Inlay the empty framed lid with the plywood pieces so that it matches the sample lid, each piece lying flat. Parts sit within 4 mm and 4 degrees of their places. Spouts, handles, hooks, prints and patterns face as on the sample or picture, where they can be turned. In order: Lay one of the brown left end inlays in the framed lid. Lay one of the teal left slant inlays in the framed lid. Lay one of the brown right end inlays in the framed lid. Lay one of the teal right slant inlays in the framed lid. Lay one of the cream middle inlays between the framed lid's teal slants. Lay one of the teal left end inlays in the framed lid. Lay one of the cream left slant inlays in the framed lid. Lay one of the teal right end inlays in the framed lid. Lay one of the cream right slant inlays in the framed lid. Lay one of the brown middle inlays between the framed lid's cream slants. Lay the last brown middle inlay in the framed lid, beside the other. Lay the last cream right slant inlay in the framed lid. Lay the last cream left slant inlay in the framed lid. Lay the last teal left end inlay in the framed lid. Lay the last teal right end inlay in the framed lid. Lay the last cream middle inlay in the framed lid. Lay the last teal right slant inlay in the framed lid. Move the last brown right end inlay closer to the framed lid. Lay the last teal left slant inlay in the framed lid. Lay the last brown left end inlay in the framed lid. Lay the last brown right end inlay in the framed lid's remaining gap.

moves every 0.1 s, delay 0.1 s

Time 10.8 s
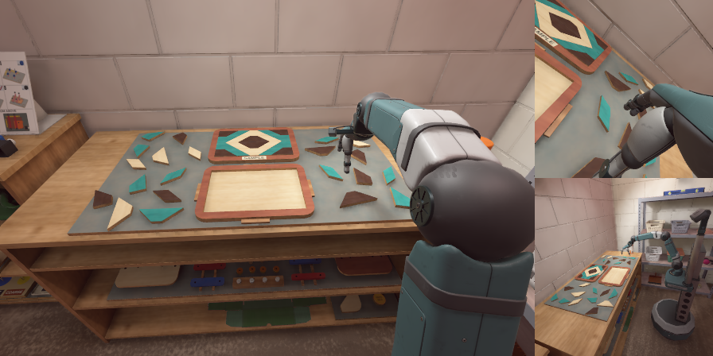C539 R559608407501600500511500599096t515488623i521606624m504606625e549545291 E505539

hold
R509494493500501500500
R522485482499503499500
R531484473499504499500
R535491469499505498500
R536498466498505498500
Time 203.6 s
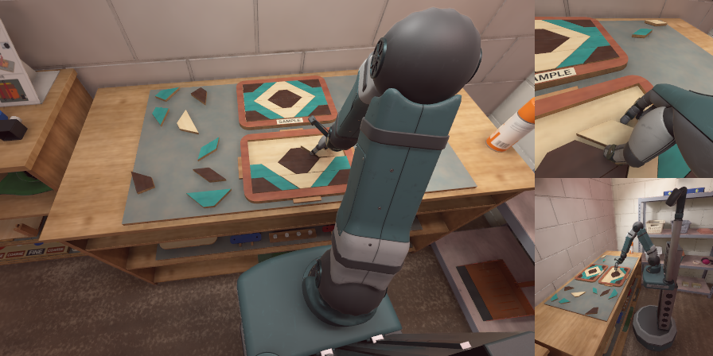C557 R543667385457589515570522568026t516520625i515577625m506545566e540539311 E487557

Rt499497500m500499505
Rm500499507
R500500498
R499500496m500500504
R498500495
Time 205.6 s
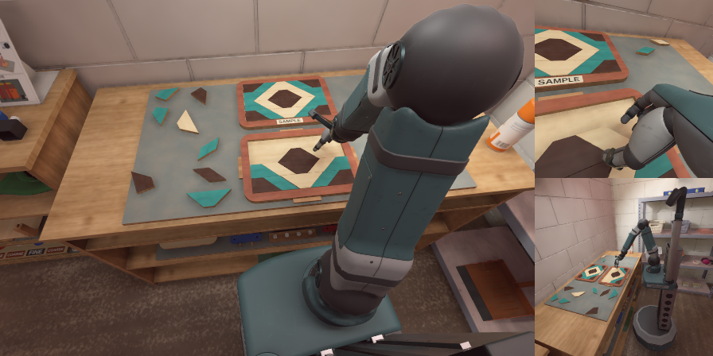C557 R543654381466594508559514580030t515516625i515578625m506544574e538533297 E487557

R497489495500485490500
R497490495499485490500
R497490494499485491500
R496491494500485491500
R496492494500485491500
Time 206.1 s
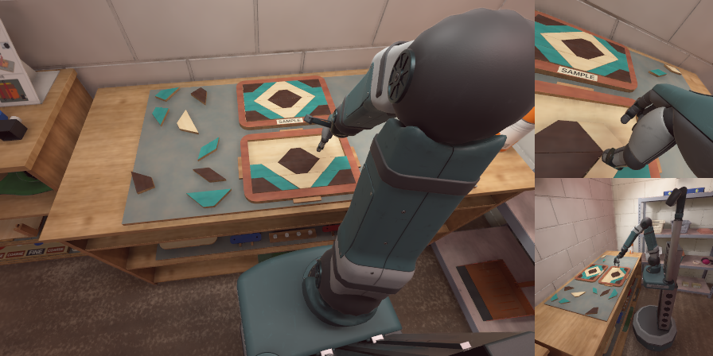C557 R542649378481598501538507592030t515516625i515578625m506544574e537531291 E487557

R497494495500485490500
R497495495500485490500
R497499495500486491500
R497502495500487492500
R498502497500492495500
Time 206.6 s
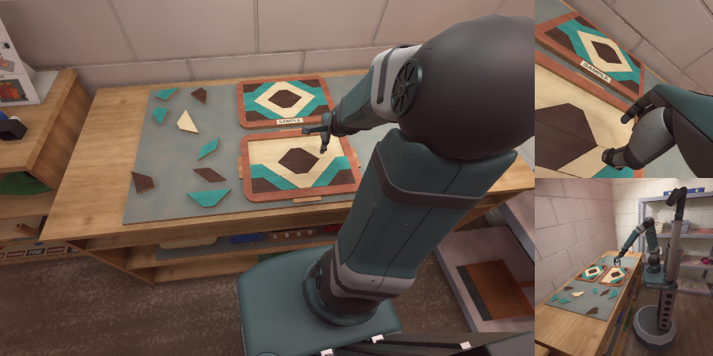C557 R542647374501600498510502600030t515516625i515578625m506544574e536530286 E487557

R499501499500497498500
hold
hold
B499500496
B494500485
B488500469
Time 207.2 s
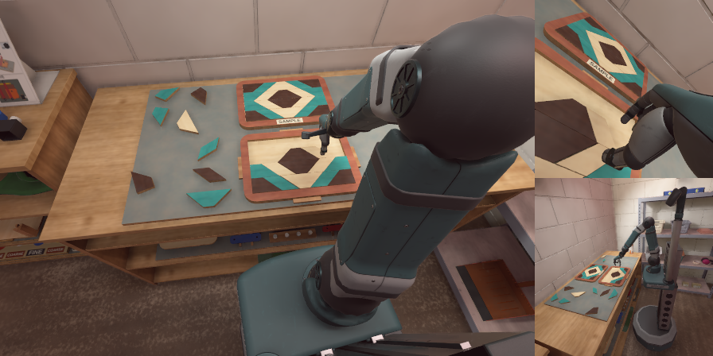C557 R541647374503600498507502600030t515516625i515578625m506544574e536530286 E487557

R501499498 B482501454
R501499499 B478501442
B475501435
B473502431
B473502430
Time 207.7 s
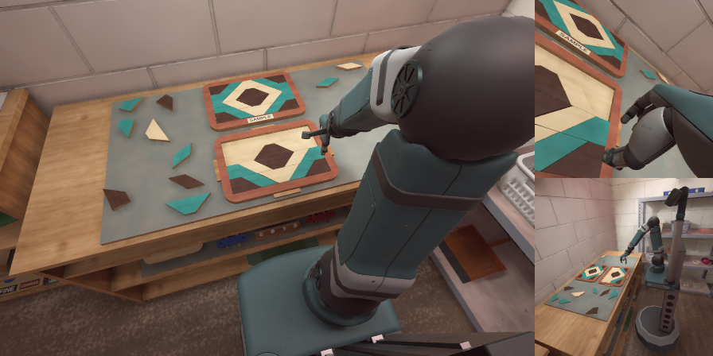C557 R542647374502600498507502600030t515516625i515578625m506544574e536530286 E487557

R501500499 B475502436
B478501445
B482501456
R500500501 B488501469
R499500501 B494500484
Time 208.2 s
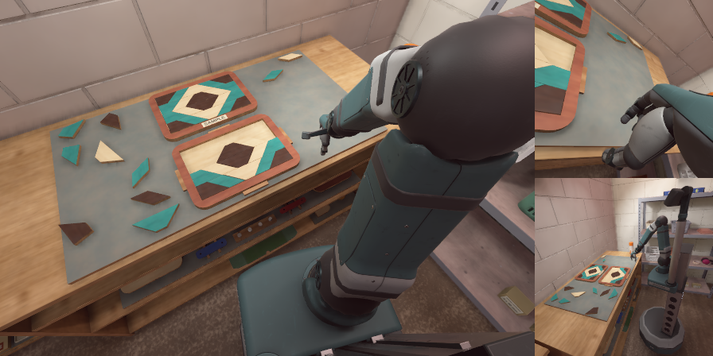C557 R542647374502600498507502600030t515516625i515578625m506544574e536530286 E487557

B499500494
R499500500 B501500494
R500500500 B500500487
B500500480
B500500473
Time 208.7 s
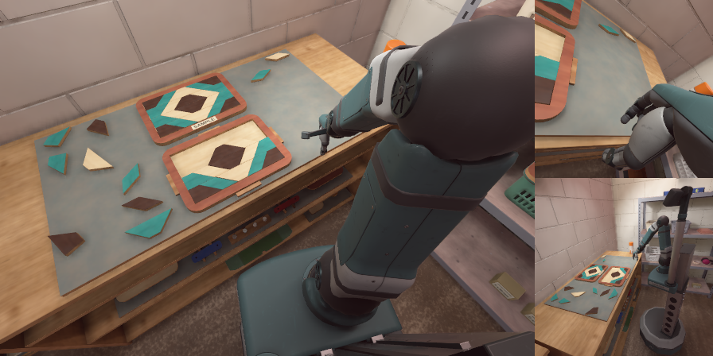C557 R541647374502600498507502600030t515516625i515578625m506544574e536530285 E487557

B500500467
R501500500 B500500461
B500500456
B500500451
B500500446
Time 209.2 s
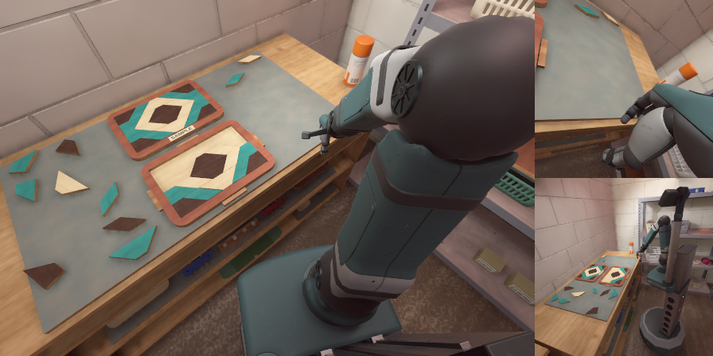C557 R542647374502600498507502600030t515516625i515578625m506544574e536530286 E487557

B500500440
B500500436
R501500500 B500500432
B500500429
B500500425
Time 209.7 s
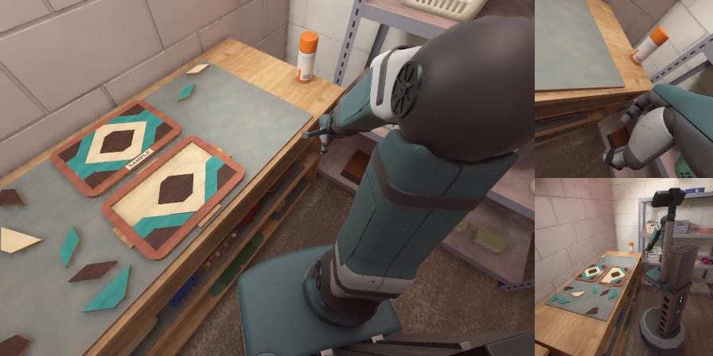C557 R542647374503600498507502600030t515516625i515578625m506544574e536530286 E487557

B500500423
B500500420
B500500418
B500500417
B500500416
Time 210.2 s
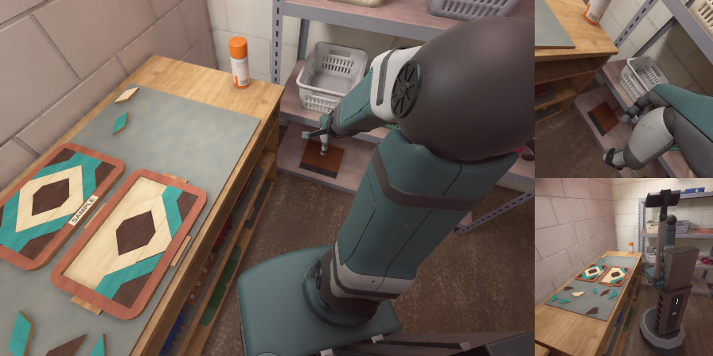C557 R542647374503600498507502600030t515516625i515578625m506544574e536530286 E487557

B500500415
B500500415
B500500416
B500500417
B500500418
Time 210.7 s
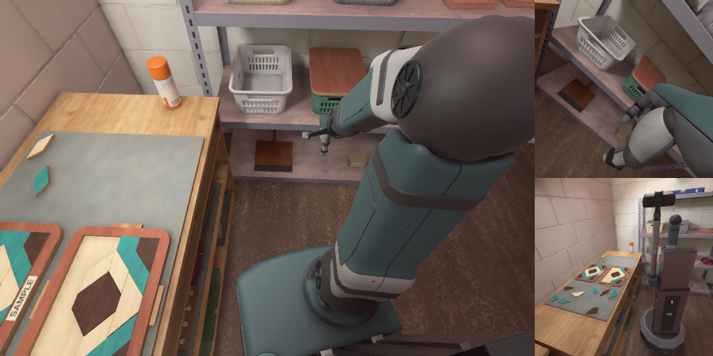C557 R542647374503600498507502600030t515516625i515578625m506544574e536530286 E487557

B500500420
B500500423
B500500426
B500500429
B500500433
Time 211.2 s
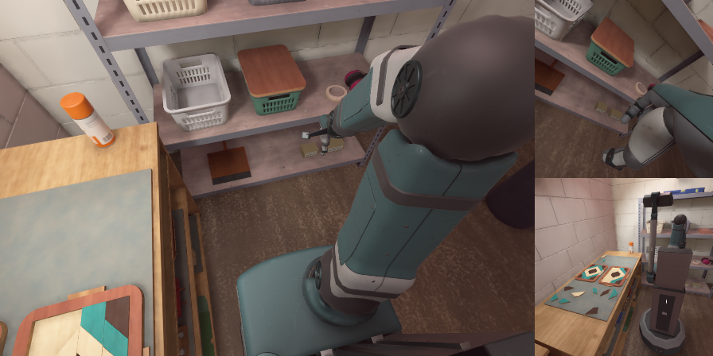C557 R542647374503600498507502600030t515516625i515578625m506544574e537530286 E487557

B500500438
R500500500 B500500442
B500500447
B500500452
B500500457
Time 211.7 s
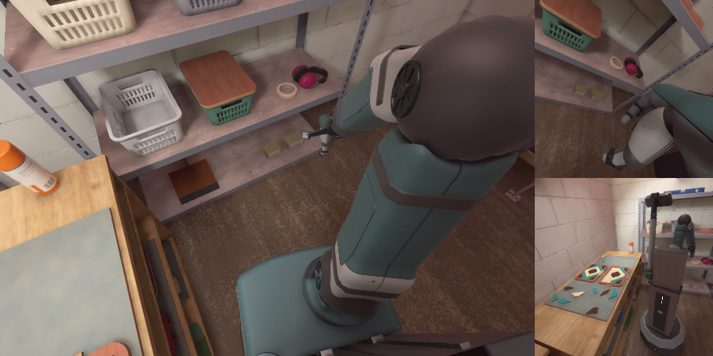C557 R542647374502600498507502600030t515516625i515578625m506544574e536530286 E487557

R500500500 B500500463
B500500469
B500500475
B500500482
R500500500 B500500488
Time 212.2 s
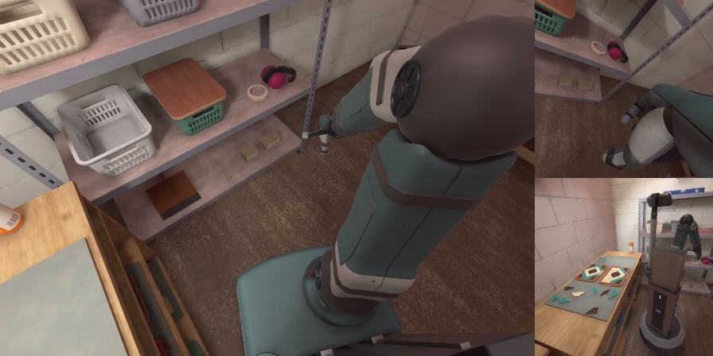C557 R542647374502600498507502600030t515516625i515578625m506544574e536530286 E487557

R499500500
B501500501
B504500508
B507500515
B510501523
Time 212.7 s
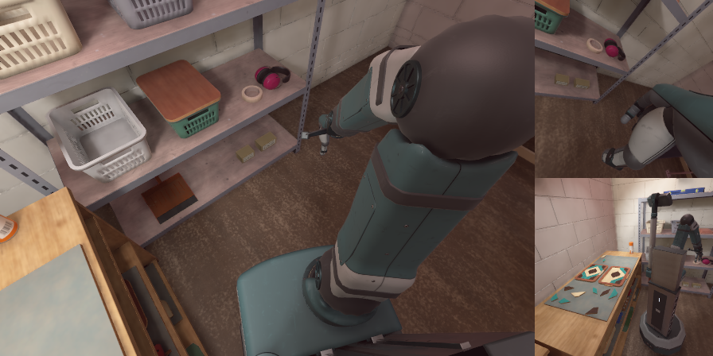C557 R541647374502600498507502600030t515516625i515578625m506544574e535530286 E487557

B513501530
B516501536
R499500500 B518501541
B521501547
B524501553
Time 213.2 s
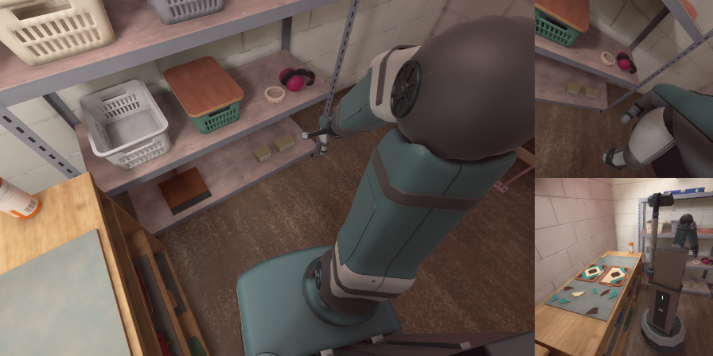C557 R541647374502600498507502600030t515516625i515578625m506544574e535530287 E487557

B526502558
B528502563
B530502567
R499500501 B532502571
R499500501 B534503575
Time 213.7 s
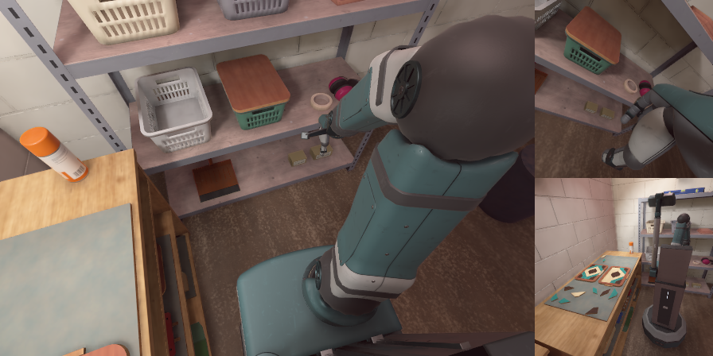C557 R541647374502600498507502600030t515516625i515578625m506544574e536530286 E487557

B535503578
B536503579
B536503580
B537503582
B537503583
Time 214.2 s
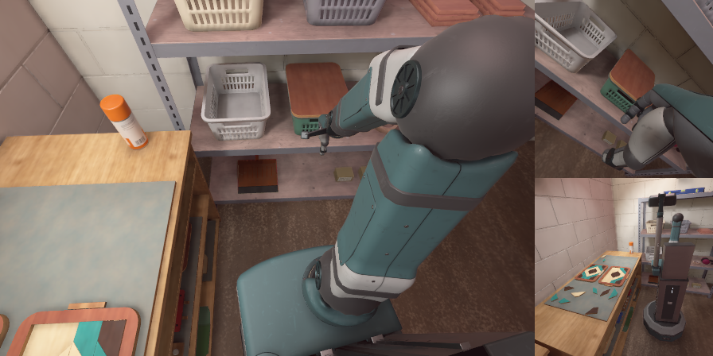C557 R541647374502600498507502600030t515516625i515578625m506544574e535530286 E487557

B537503583
B536503582
B536503580
B535503578
B534503576
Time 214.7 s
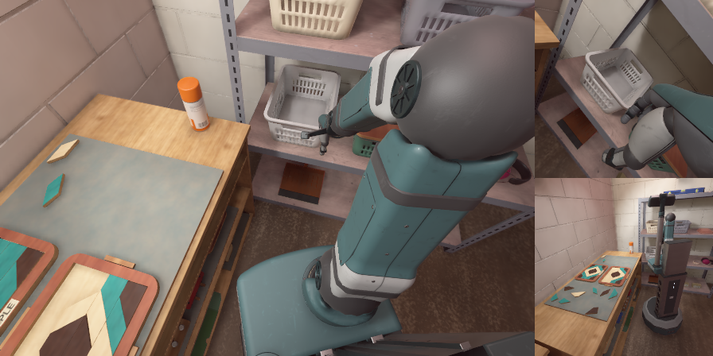C557 R541647374502600498507502600030t515516625i515578625m506544574e536530286 E487557

B532503573
B531503569
B529503564
B527503559
B524502553
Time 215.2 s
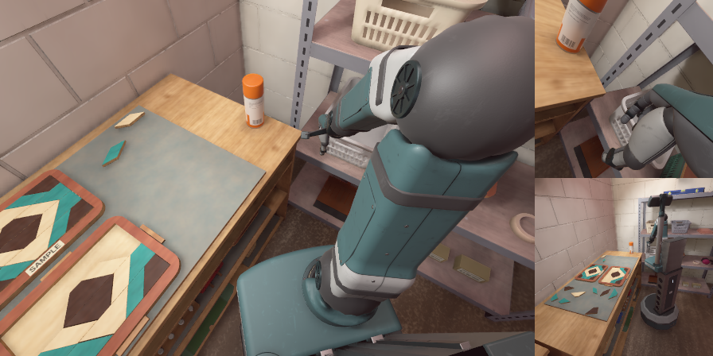C557 R541647374502600498507502600030t515516625i515578625m506544574e536530286 E487557

B522502546
R500500500 B519502541
B516502536
B513502529
B511502523
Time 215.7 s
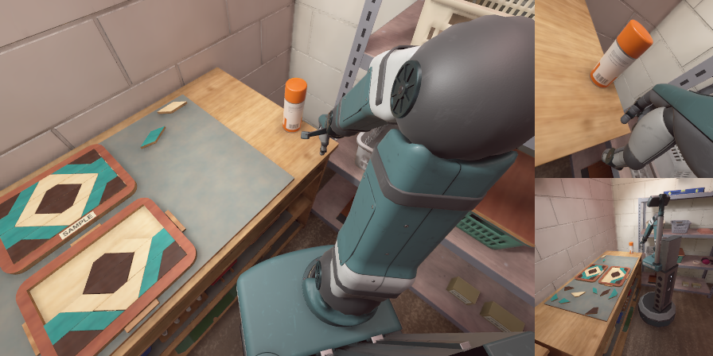C557 R541647374502600498507502600030t515516625i515578625m506544574e536530286 E487557

R501500500 B508502517
B505501510
B501501505
B499501510
B499501523
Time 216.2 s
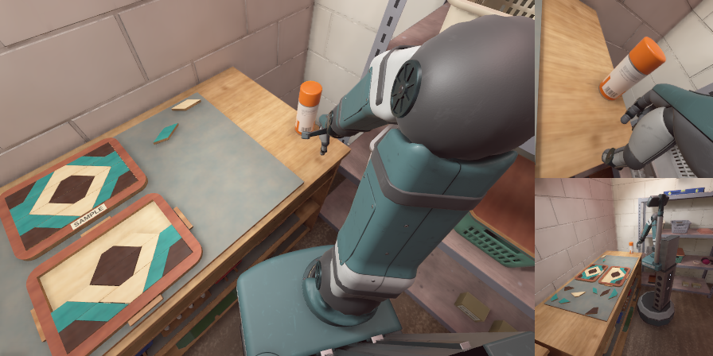C557 R541647374502600498507502600030t515516625i515578625m506544574e536530286 E487557

B500501538
R499500500 B500501549
B500501559
B500501566
R499500500 B500501571
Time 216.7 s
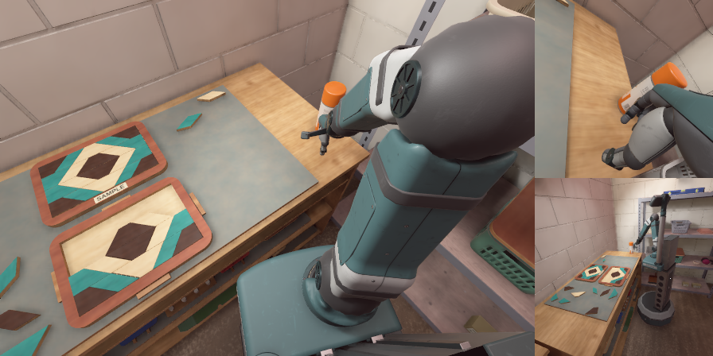C557 R541647374502600498507502600030t515516625i515578625m506544574e536530286 E487557

B499501573
B499501574
B499502573
B499502568
B499502560
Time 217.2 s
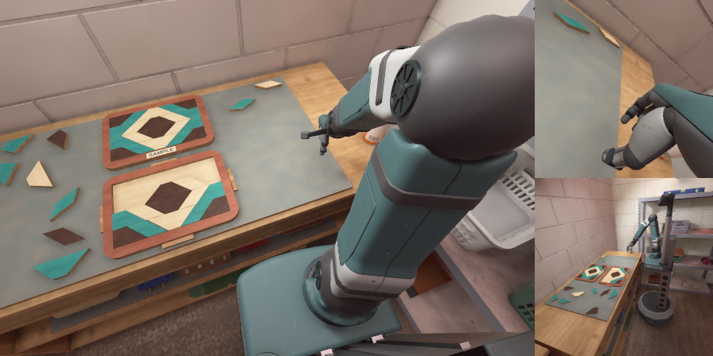C557 R541647374502600498507502600030t515516625i515578625m506544574e535530286 E487557

B499502551
B499502539
R500500500 B499502526
R501500500 B499502513
hold
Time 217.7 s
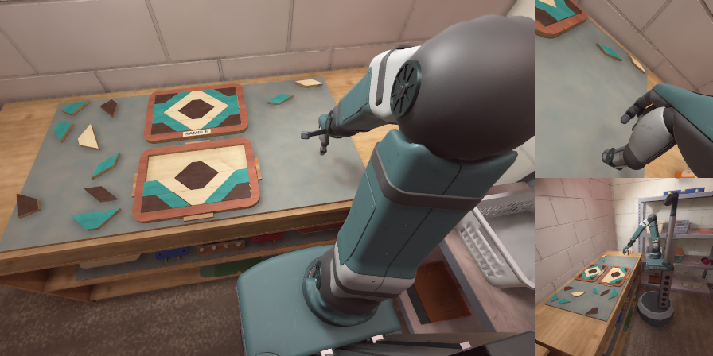C557 R541647374502600498507502600030t515516625i515578625m506544574e536530286 E487557

hold
R500496510500501501500t500498500i500502500 B500500500
R500492522501503503500t500486500i500514500
R500493537501506504500t500477500i500522500
R501496547502507505500t500477499i500522499
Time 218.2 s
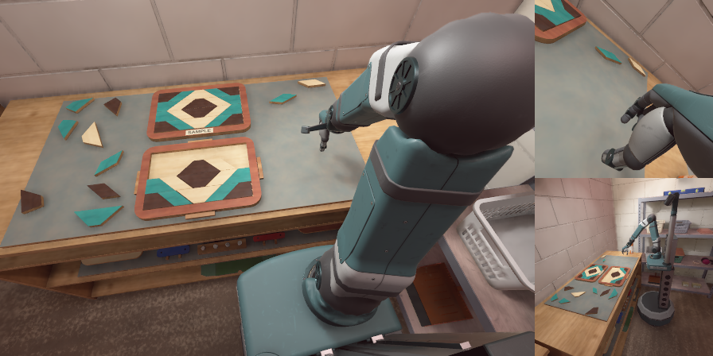C557 R541645379501600498509501600034t515513625i515581625m506544574e536530288 E487557

R501500553502508506500t500484498i500514498
R500502555503508506500i500507498
R500503555503508506500
R500504554503508507500
R501506555503509507500
